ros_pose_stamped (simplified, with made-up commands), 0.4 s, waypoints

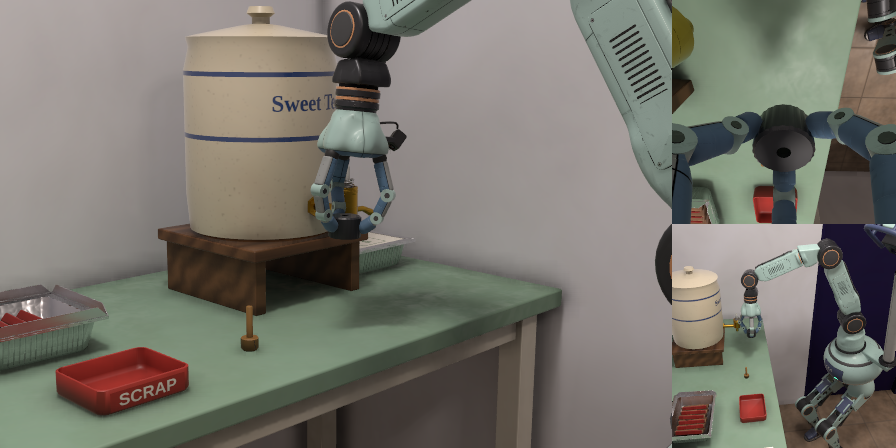R 437 -174 975, 6 11 -99, -60 80 5, 35, tips 0 -26 145, 22 13 145, -22 13 145. Base. Camera 20 963 1202, 35 -92 -19, -94 -35 0
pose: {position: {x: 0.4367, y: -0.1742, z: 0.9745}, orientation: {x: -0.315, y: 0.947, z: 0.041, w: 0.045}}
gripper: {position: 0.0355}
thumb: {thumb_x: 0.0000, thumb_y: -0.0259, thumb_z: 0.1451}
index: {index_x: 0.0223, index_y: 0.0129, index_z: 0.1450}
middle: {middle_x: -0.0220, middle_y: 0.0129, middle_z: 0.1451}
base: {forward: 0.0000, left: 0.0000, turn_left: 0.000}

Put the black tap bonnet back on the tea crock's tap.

pose: {position: {x: 0.4583, y: -0.2384, z: 1.0693}, orientation: {x: -0.333, y: 0.941, z: 0.044, w: 0.043}}
gripper: {position: 0.0207}
thumb: {thumb_x: 0.0000, thumb_y: -0.0081, thumb_z: 0.1371}
index: {index_x: -0.0011, index_y: -0.0008, index_z: 0.1320}
middle: {middle_x: 0.0015, middle_y: -0.0007, middle_z: 0.1319}
base: {forward: 0.0000, left: -0.0001, turn_left: 0.000}
